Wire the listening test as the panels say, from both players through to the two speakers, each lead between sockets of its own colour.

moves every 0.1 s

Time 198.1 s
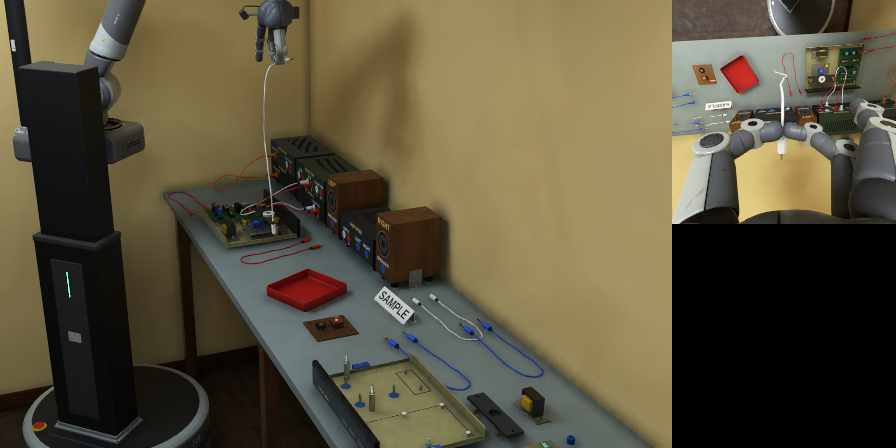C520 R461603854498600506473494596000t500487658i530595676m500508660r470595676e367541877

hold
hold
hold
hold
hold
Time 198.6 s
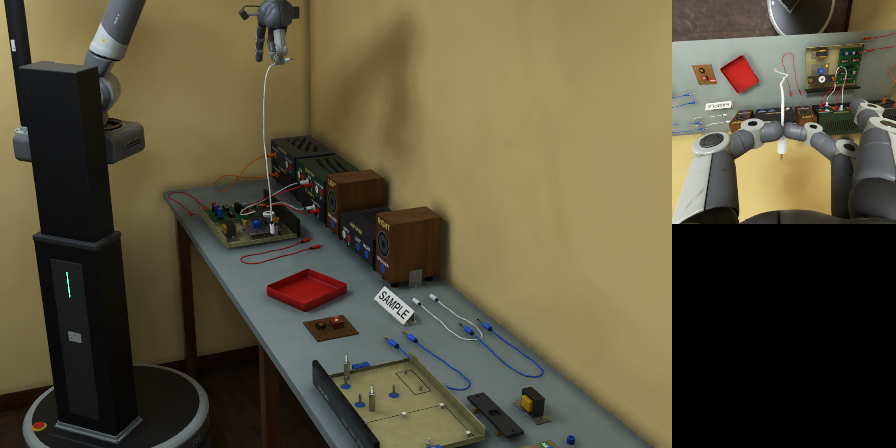C520 R461603854498600506473494596000t500487658i530595676m500508660r470595676e367541877

hold
hold
hold
hold
hold
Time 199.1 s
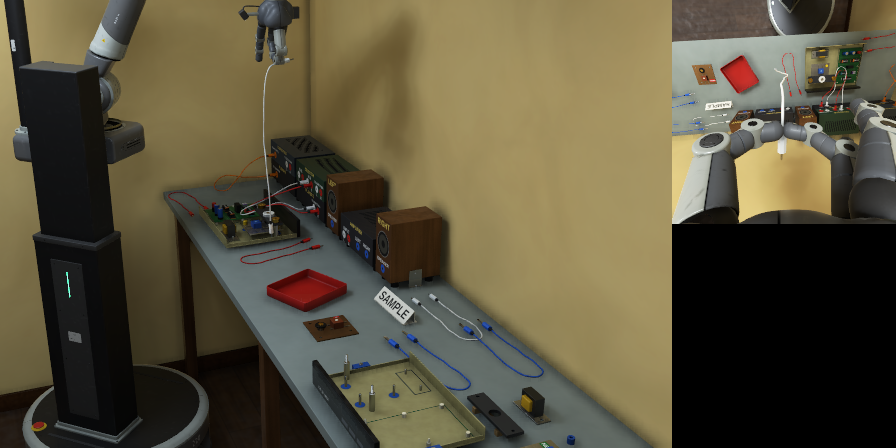C520 R461603854498600506473494596000t500487658i530595676m500508660r470595676e367541877

hold
hold
hold
hold
hold
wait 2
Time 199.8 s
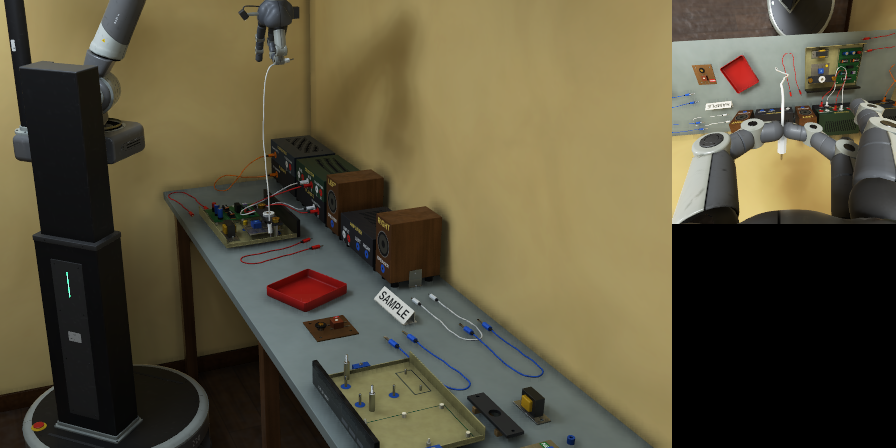C520 R461603854498600506473494596000t500487658i530595676m500508660r470595676e367541877

hold
hold
R499498502
R498496505
R496494510
R495494515
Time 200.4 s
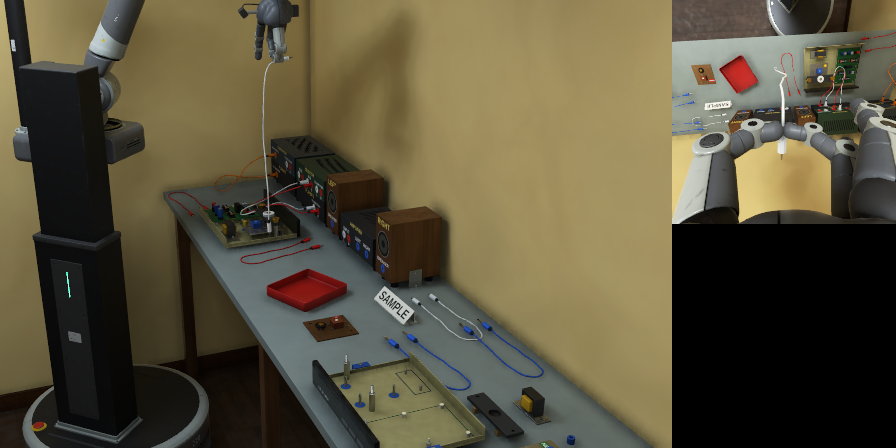C520 R460601856498600506473494596000t500487658i530595676m500508660r470595676e365540878

R493496520t500506497m500490495r500499501
R491499525t500504498i500499501m500494497
R489500530t500503498i500501500m500495497
R487499535r500501499
R486499541i500502499r500502499
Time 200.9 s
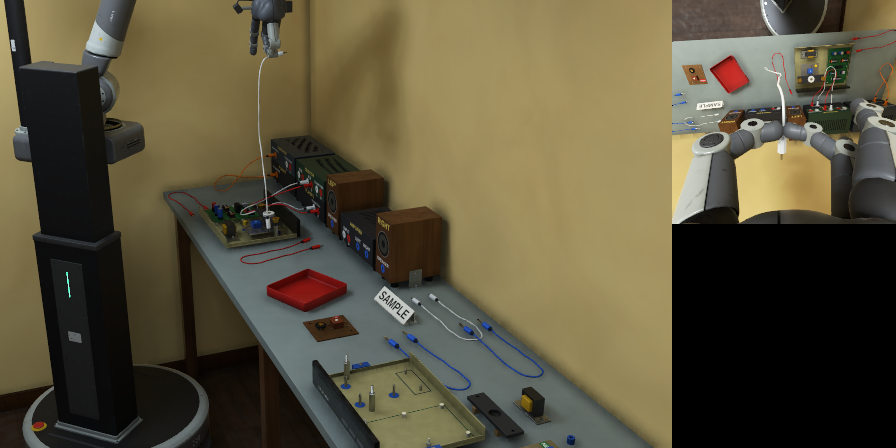C520 R454600871499600506473494596000t500487658i530595676m500508660r470594676e358537881

R484500546r500503499
R482500551t500504498m500494497r500502499
R480499556m500493496r500499500
R479499561t500505497i500499500m500492495
R478499566t500506497m500491495
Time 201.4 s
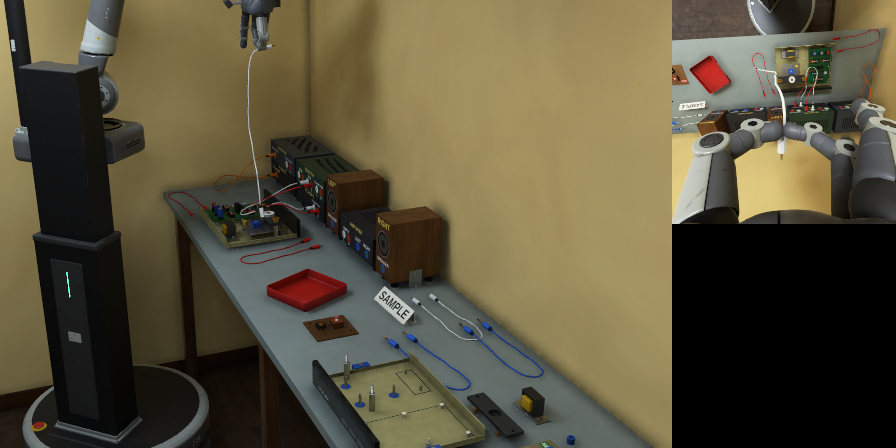C520 R444600900499600505473495596000t500487658i530596676m500508660r470596676e347534884

R476500569t500507496m500490494r500499501
R475500570i500499500m500489493
R476499570
R476499570
R476500569
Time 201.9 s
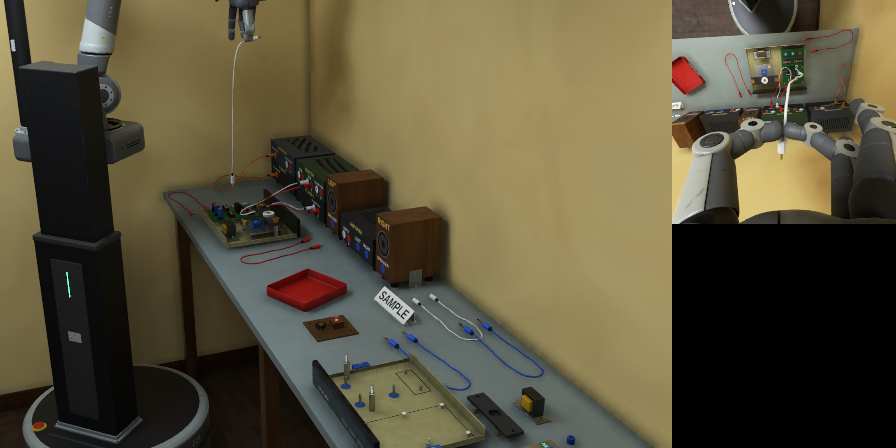C520 R431600939499600505473495596000t500487658i530594676m500508660r470595676e344534889

R477500567
R478500564
R480500559
R482500554
R483500549
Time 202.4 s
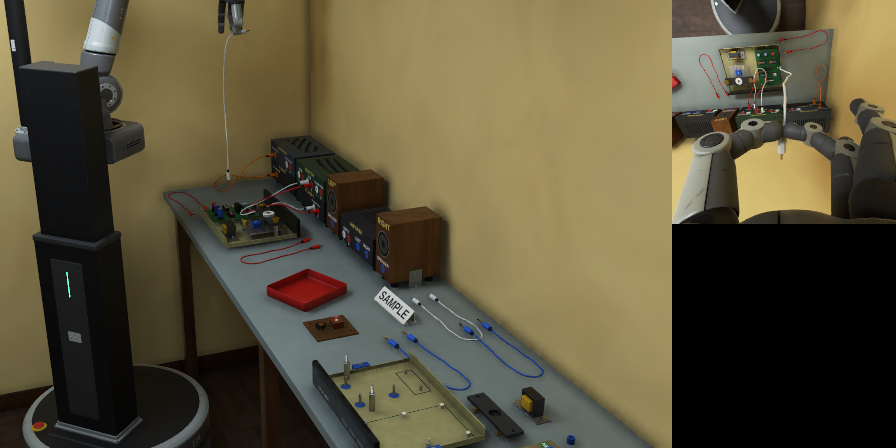C520 R419600973499600505473495596000t500487658i530594676m500508660r470595676e349537900

R485500543
R487500538
R489500533t500506496i500500501m500490494
R490500528t500505497m500491495
R492504523t500503498m500495497r500499500
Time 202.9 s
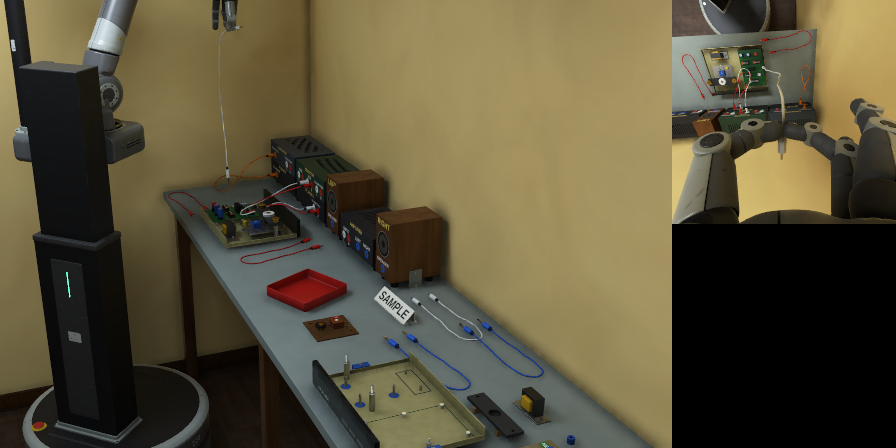C520 R411600993498600505473495596000t500487658i530595676m500508660r470595676e354541911

R494511518501500500500i500500499r500501499
R497525512i500501499r500502499
R500539508i500502499r500503499
R505553505t500504498m500494497
R509562503m500493496r500499500
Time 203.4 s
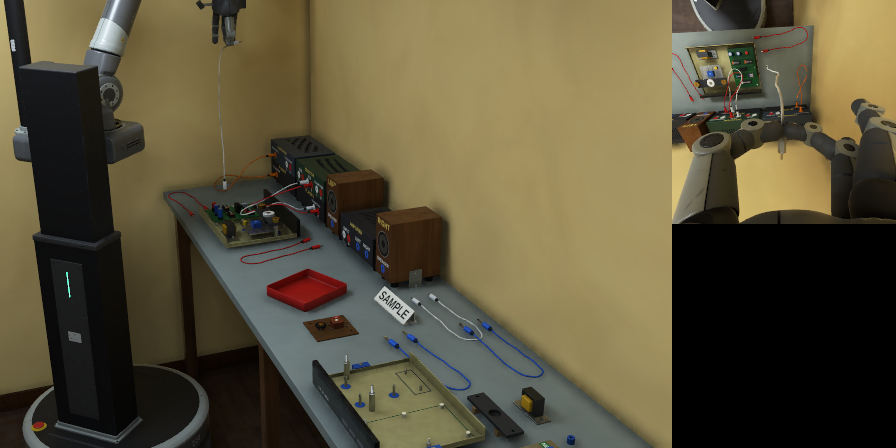C520 R410617999498600506473494596000t500487658i530596675m500508660r470597675e356543915

R512566502502499500500t500505497i500499500m500492495
R514566502504498501500t500506497m500491495
R516565502506497501500t500507496i500499501m500490494
R519565503507497501500m500488493
R520565503507496502500i500499501r500499501
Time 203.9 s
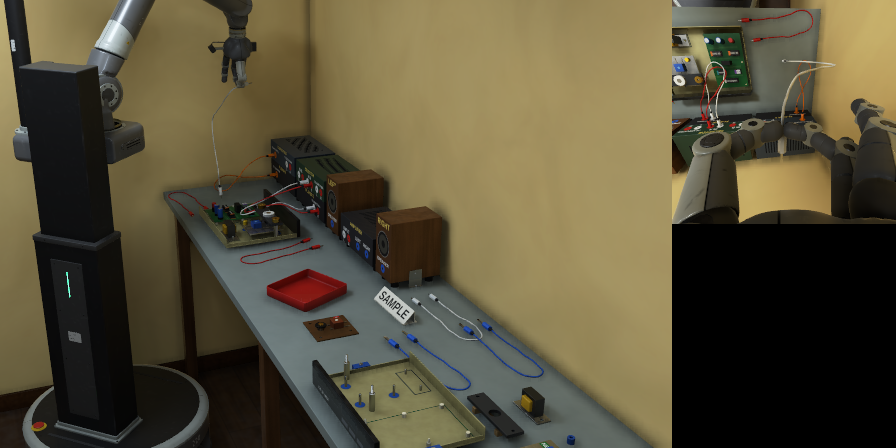C520 R418654999496599512470487594000t500487658i530596676m500508660r470595676e366550920

R521564503508496502500
R523564504508496502500
R524564504508496502500
R525564504508496501500
R525563504507497501500
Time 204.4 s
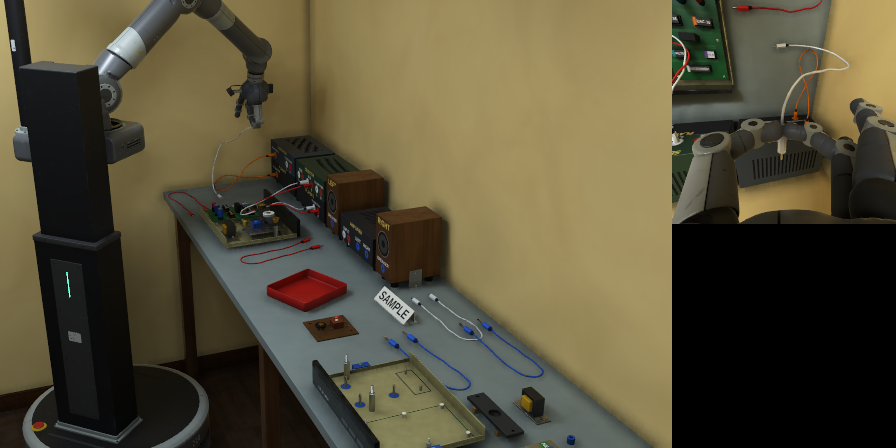C520 R430689999490597524463474589000t500487658i530595676m500508660r470594677e386566925

R525562505505498501500
R524561506503498500500
R521555506502499500500
R517545504
R512532502
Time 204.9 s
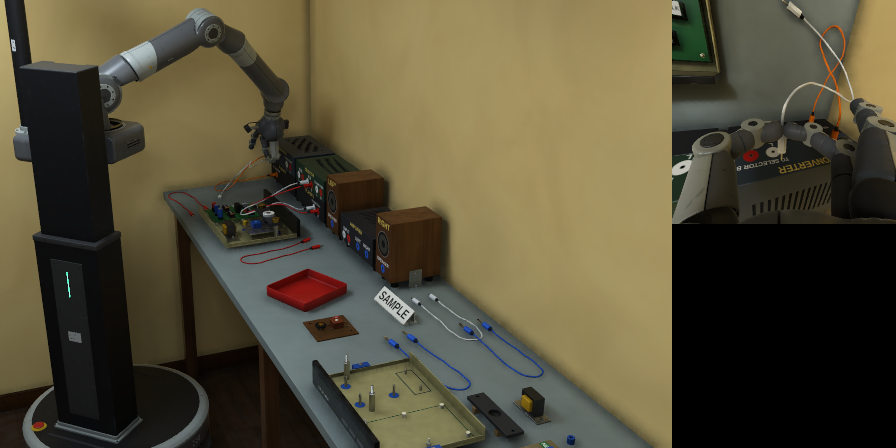C520 R441720999487595528462469587000t500487658i530595676m500508660r470594677e401592930

R508522502
R505513502
R503507501t500505497i500499500m500492495
Rt500503498m500495497
Ri500501499r500501499
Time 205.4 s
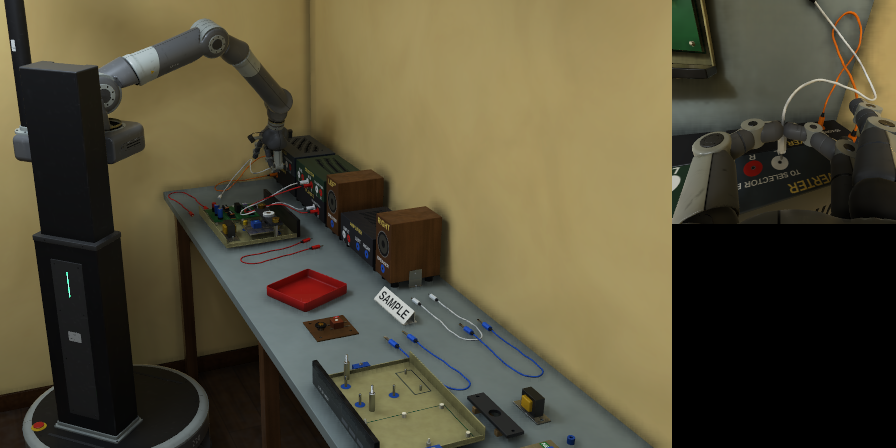C520 R444727999487595528462469587000t500487658i530594677m500508660r470594677e403598931

Ri500503499r500502499
Rr500503499
Ri500503499r500503499
R502501500i500504498m500496498r500504498
R504502501t500502498i500506497m500497498r500506497
R505502501t500502499i500508495r500508495
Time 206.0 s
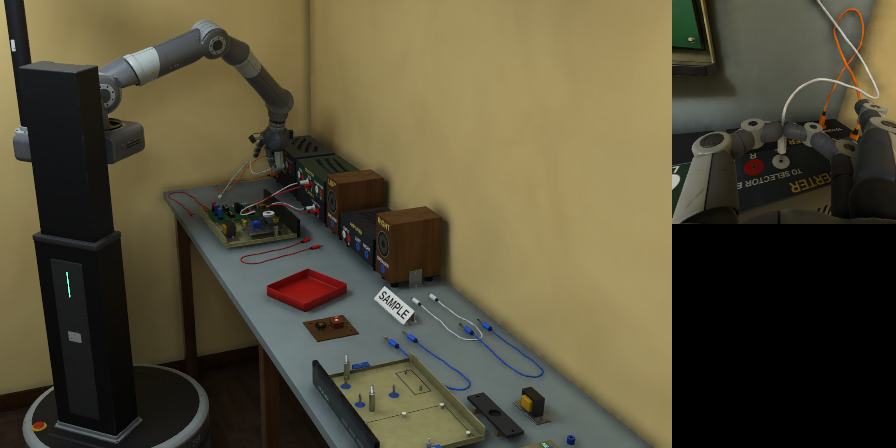C520 R445728999487595528462469587000t500487658i530601673m500509660r470601673e404599931

R504501502i500508495r500508495
R503501502i500507496r500507496
R503501502500501499500
R502499501501501498500
R502496500502500496500
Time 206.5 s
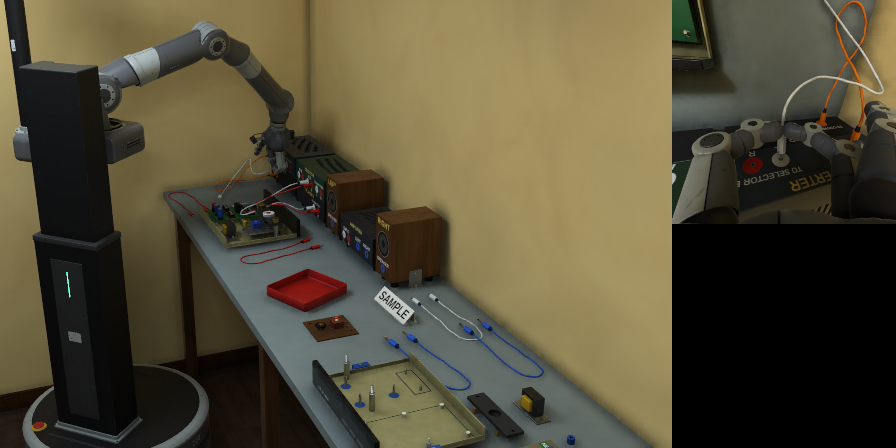C520 R446728999489595529462469587000t500487658i530609669m500509660r470609669e404600931

R502494499502500495500
R502494500502501495500
R501495500502501496500
R502495500502500496500t500503498m500496498
R503497500502500495500i500498501r500498501
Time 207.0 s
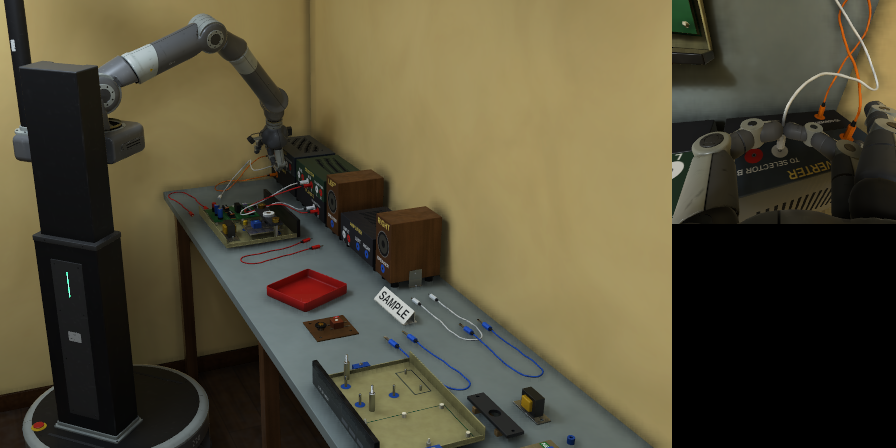C520 R447725999498594533460469586000t500487659i530609669m500509660r470609669e402594930

R504498502503500494500i500497502r500497502
R506498503502500495500i500497502r500497502
R506498502m500495498
R507498503
R509498503
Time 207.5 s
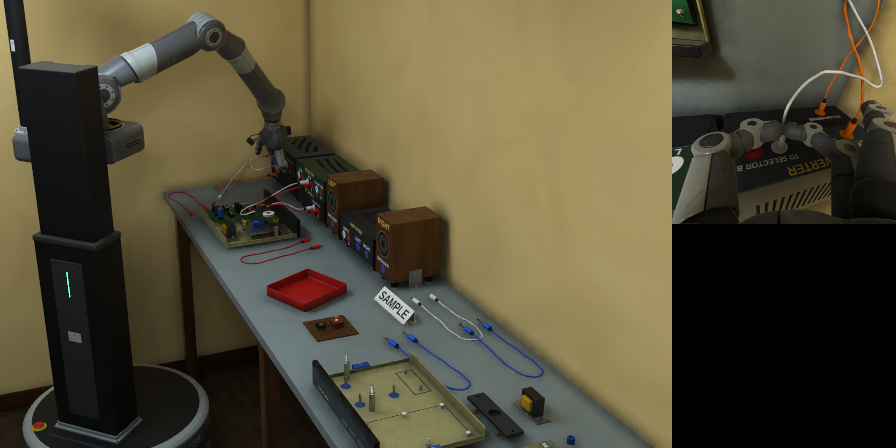C520 R448725999502594534459469586000t500486659i530606671m500509660r470606671e402593930

R511498504501500499500
R511497504
R511496504
R513496505
R516496505
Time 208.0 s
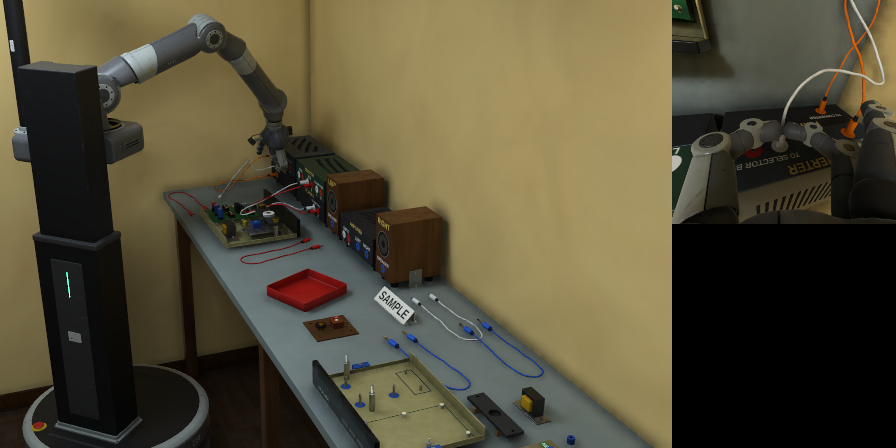C520 R449725999501594534459469586000t500486659i530606671m500508660r470606671e402594930

R518495506
R520495507
R502502501500500500500
hold
hold
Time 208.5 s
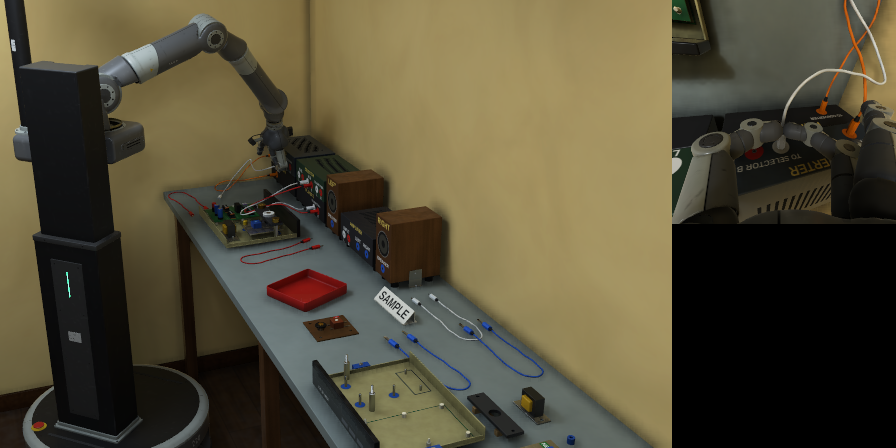C520 R449726999501594534460469586000t500486658i530606671m500509660r470606671e402594930

hold
R503500502
R502500502
Ri500499500r500499500
R501500501t500502499i500501499m500497498r500501499
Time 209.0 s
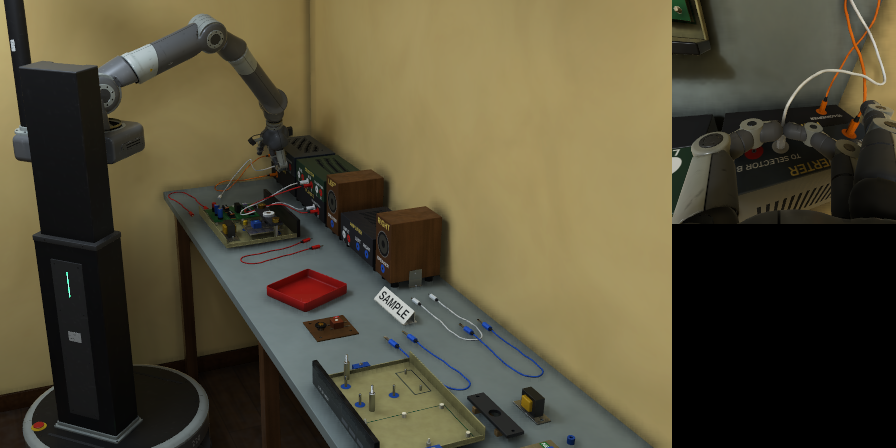C520 R449726999501594534460469586000t500486658i530605671m500509660r470605671e402594930

R499500500t500499499i500510494m500502499r500510494
R497500500t500495500i500516489m500507500r500515490
Rt500494500i500515489m500509500r500515488
R496499498t500495500i500507494r500507494
R494498496i500505496r500505496
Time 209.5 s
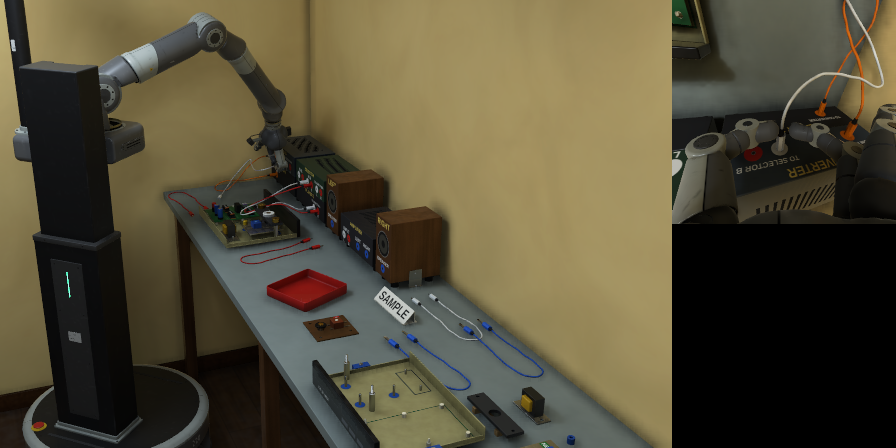C520 R447726999501594534459469586013t500481658i530621660m500517660r470619662e402593930

R487496494499506500500i500504496r500503497
R476495492498514501500r500505496
R467496492497522501500r500504496
R464499492496528501500r500503497
R465502494495532502500
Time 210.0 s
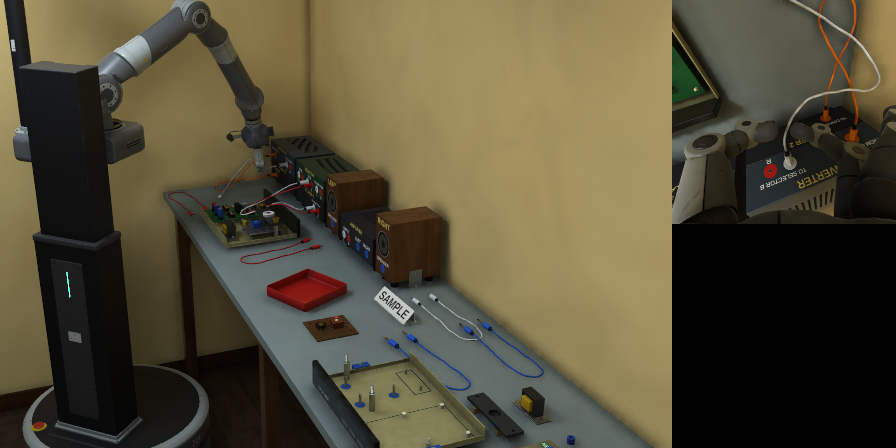C520 R432724999511595528495472596014t500480658i530625657m500518660r470624657e389582937

R468503496495533503500
R469505498496533503500
R468507500496535503500
R467509501496536504500
R467510502496537504500
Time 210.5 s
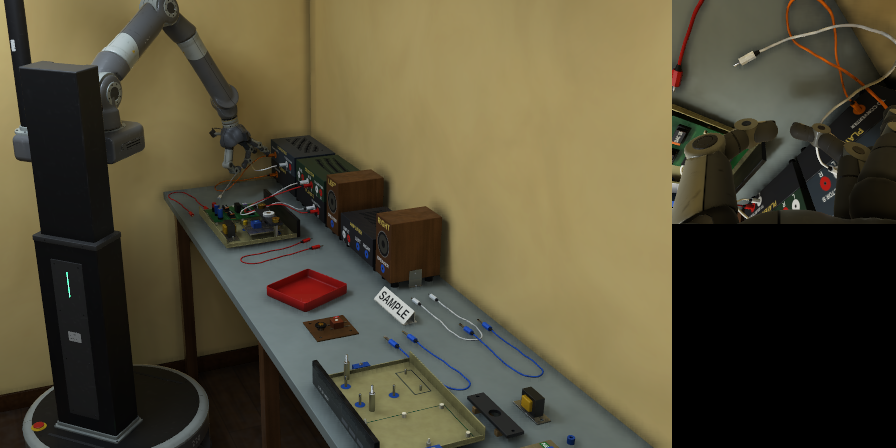C520 R415728999517598512558481579014t500480658i530625657m500518660r470624657e362580956

R468512503497539505500
R468514504499539505500
R469516504499539505500
R472517505500538505500e467525518
R475520505501536504500
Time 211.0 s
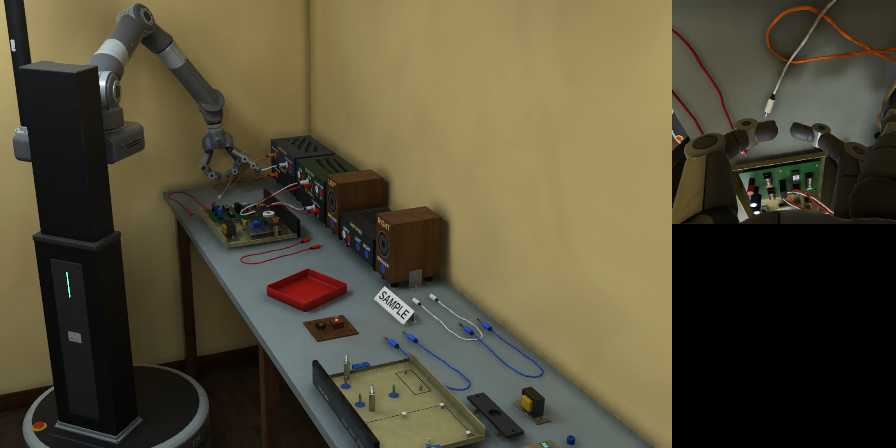C520 R398736999511599500598489519014t500480658i530625657m500518660r470624657e339591969

R484521505502531503500
R493520504502525503500
R499515503501516502500
R503508502501507501500
R502503501i500499501
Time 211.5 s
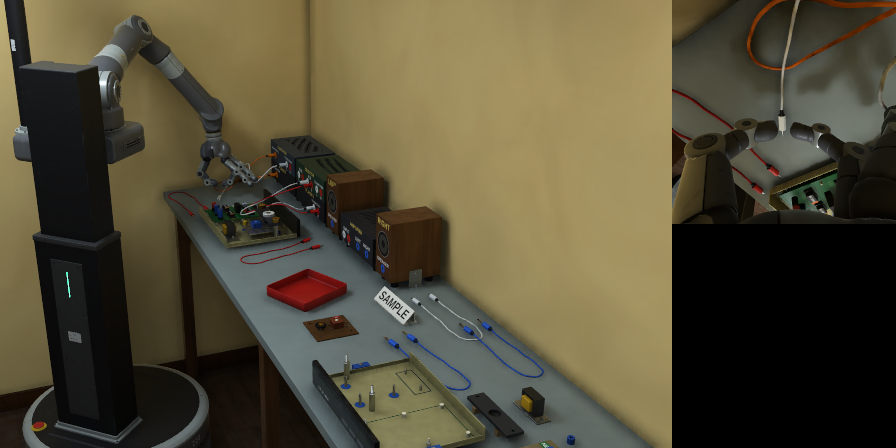C520 R396744999507600499599493485014t500480658i530625656m500518660r470624657e336601973

hold
R500500499500500500500
hold
R501500500i500499501
R501502500500499500500
R501505501500498500500
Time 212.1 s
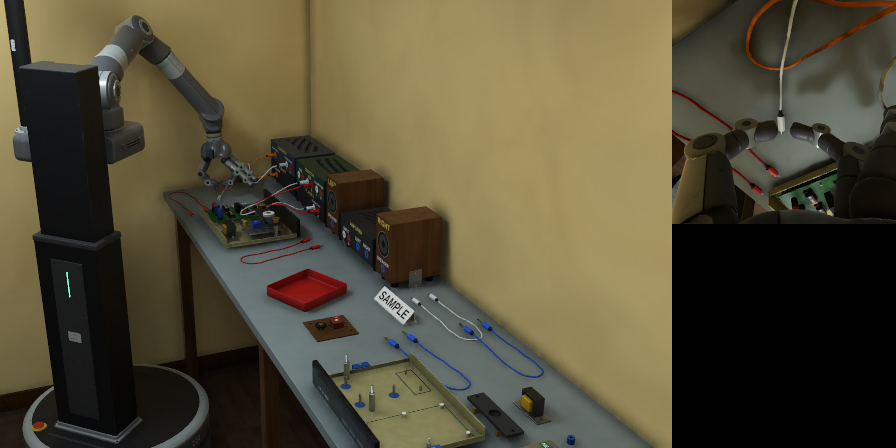C520 R396745999507600499599493485014t500480658i530625656m500518660r470624657e336602973

R500510502500496500500i500499501
R500515502500494500500
R500517501500494500500
R500517501500496500500t500502500m500497500
R500513500t500505500m500495500
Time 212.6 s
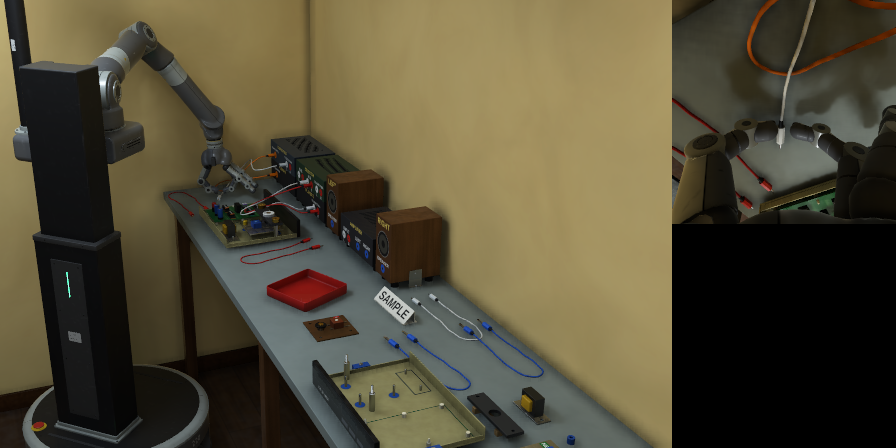C520 R396752999507600499600493494014t500480658i530624657m500517660r470624657e339607974

R500508500i500501500m500495500
R499504500t500504500m500495500
R499502500t500504500m500495500
Rm500495500
Rt500504500m500495500
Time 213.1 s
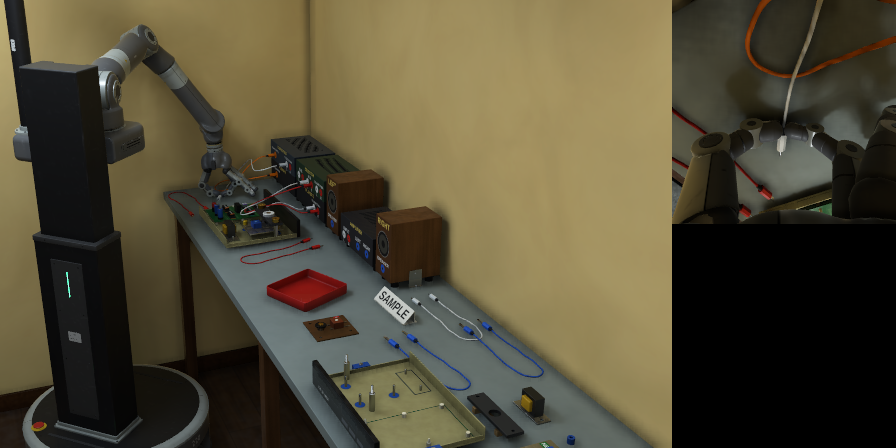C520 R396755999507600499600493494001t500486658i530624658m500510660r470624657e339609974

R500499500t500500499m500499499
R500498500t500503498i500499501m500494497r500497503
R500494500i500497503r500495504
R500490500t500504498i500495504m500494497r500493506
R500486500i500494505m500494497r500492506
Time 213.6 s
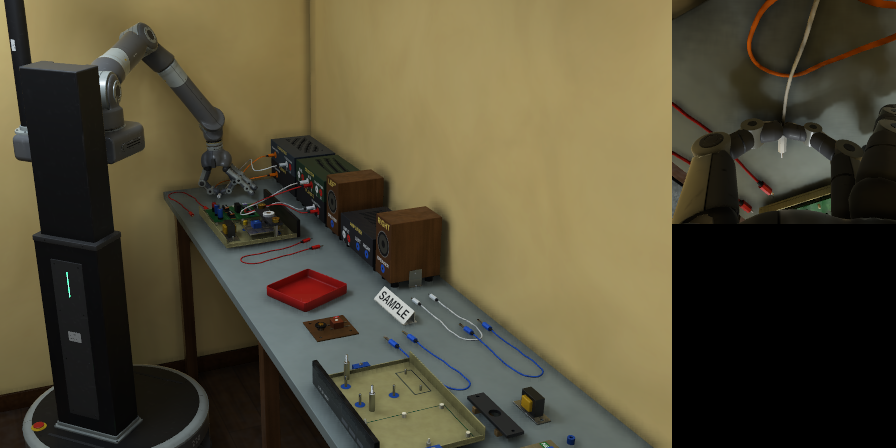C520 R396752999507600499600493494000t500487658i530621660m500508660r470620661e339607974

R500484500i500495504m500493496r500492506
R500486500t500505498i500493505m500492496r500492506
R500490500t500505497i500493505m500492495r500492505
R501494500t500506497i500493505m500491495r500492505
Ri500492505m500490494r500492505
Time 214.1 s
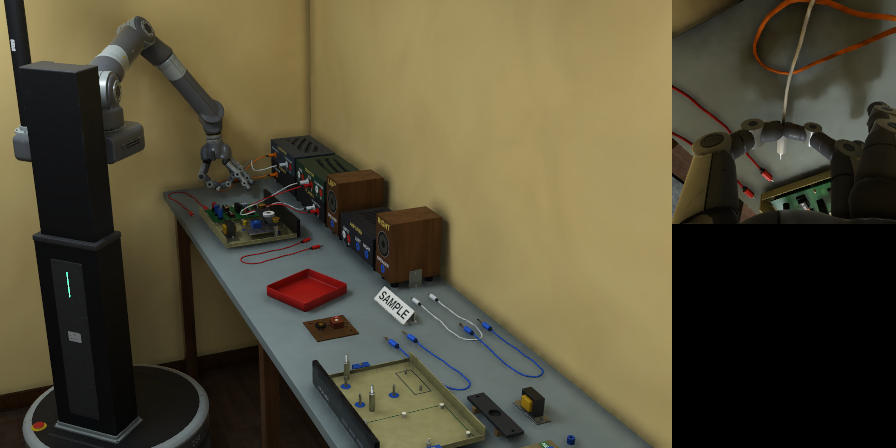C520 R396746999507600500600493494000t500487658i530611667m500508660r470608669e338602973

Rt500507496i500493504m500489493r500492504
R500500500i500494504m500488493r500492504
Ri500493504r500493504
R499496500500499500500
R499490499500497500500
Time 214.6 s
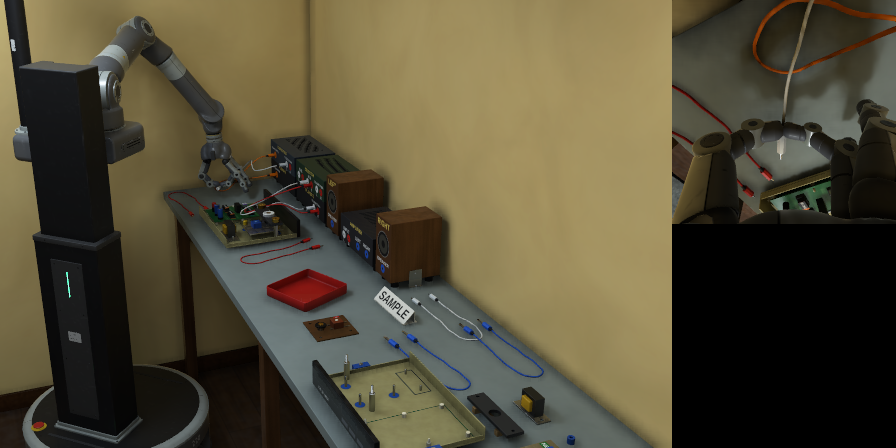C520 R396746999507600499600493495000t500487658i530601674m500508660r470598675e338602973

R498476499500494500500i500497501r500497501
R498461498500490499500
R500448496500484499500i500497501
R503440493500478498500i500496501
R511441490500472498500e503451472
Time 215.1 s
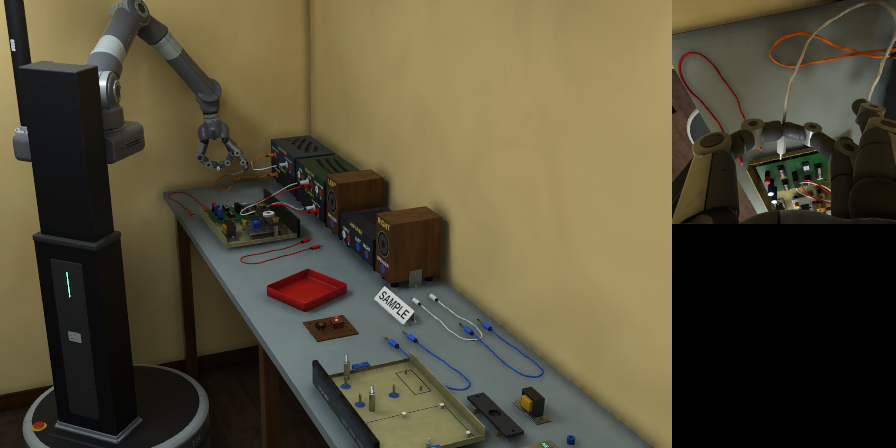C520 R396723999510600503598490520000t500487658i530596676m500508660r470594676e336582964

R520447486500467497500e514456469
R531461481501465497500e529463467
R539475477502463497500e542472466
R540490478502466498500e547484470
R537500481503470498500e548493474
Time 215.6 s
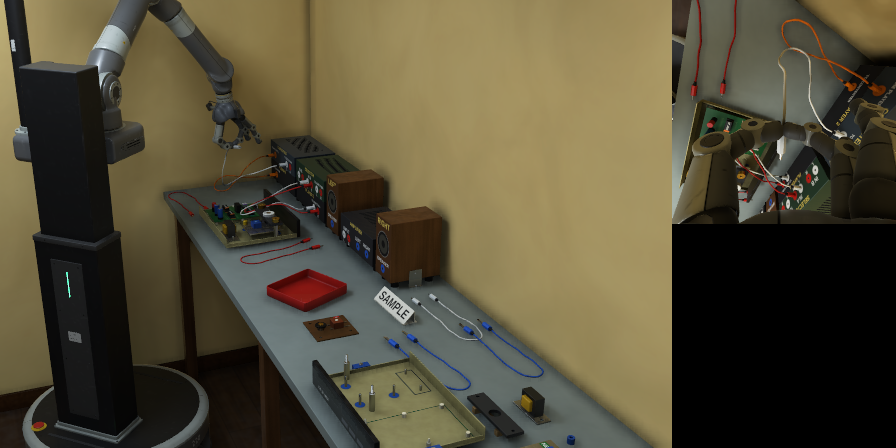C520 R413704997510599513564484575000t500487658i530594676m500508660r470595676e353564947

R535506483503472498500
R534510483503473499500
R534514483503474499500
R535516482504474499500
R536519482504473500500
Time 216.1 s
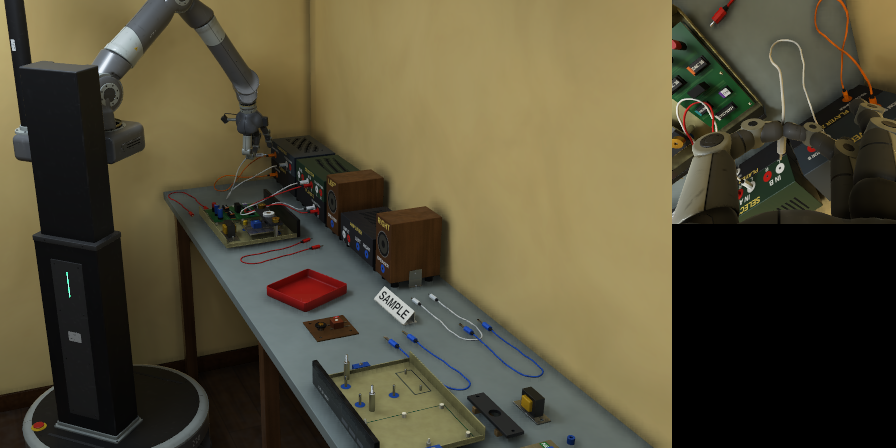C520 R432711988504597522518478596000t500487658i530594676m500508660r470595676e380567933

R538522482504473500500
R539526483504473500500
R538527483505473500500
R532524486504478501500
R525519489503484501500
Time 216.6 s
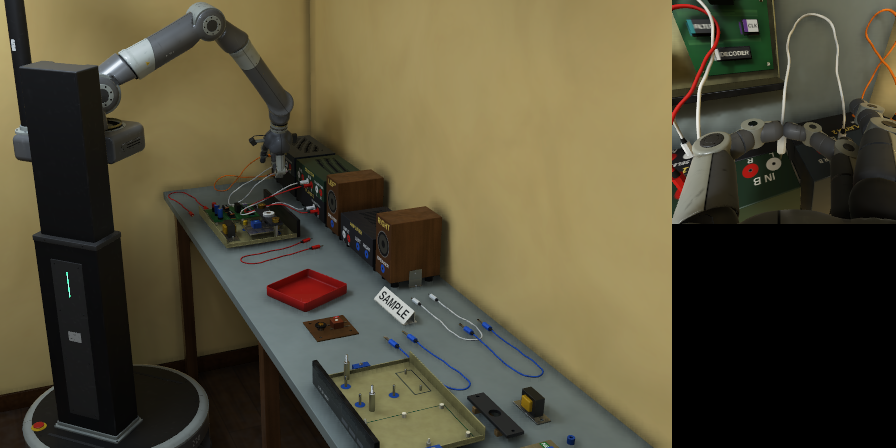C520 R452724979490596528471471591000t500487658i530594676m500508660r470595676e405586919

R515512495502490500500
R508506498501495500500
R503502499501498499500
hold
R499500500500500500500
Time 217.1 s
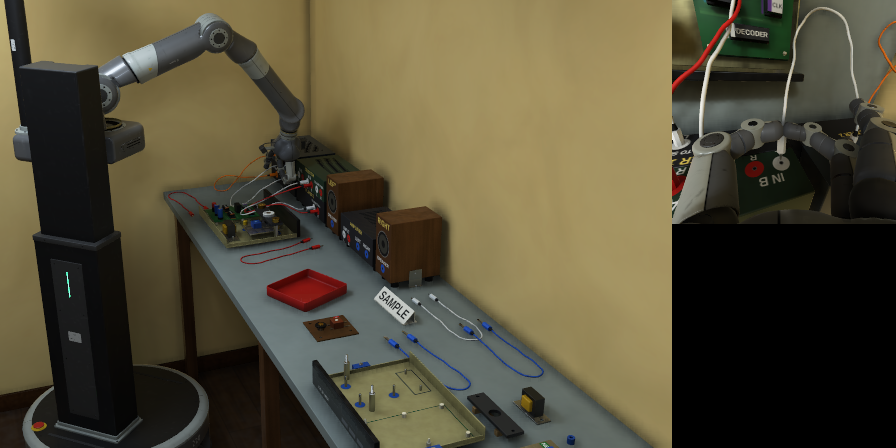C520 R456727978487595529462469587000t500487658i530594676m500508660r470595676e409592916

hold
hold
Rm500489494
R501500501500499500500t500506497m500491495
R503499502499498500500t500505497m500492495
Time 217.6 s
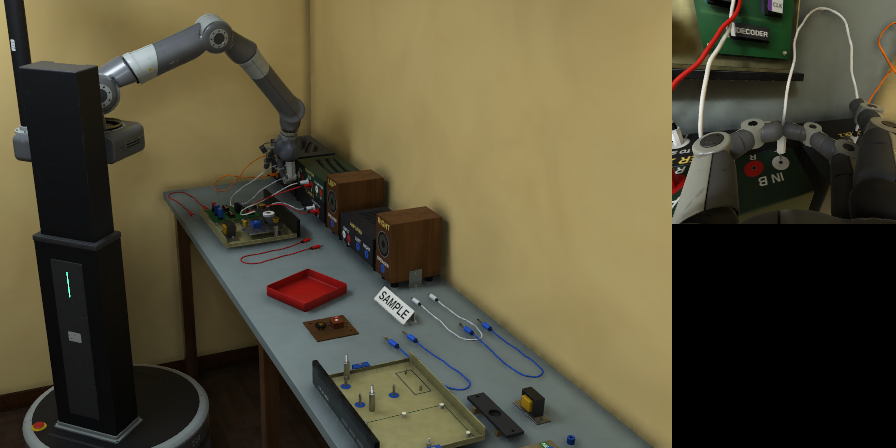C520 R457727978487595528461469587000t500487658i530594676m500508660r470595676e409592916

R503500503t500504498m500493496
R503501503m500494497
R504501502i500501500r500501500
R504501501i500503499m500495497r500502499
R504498501501501497500t500503498i500504499r500504498
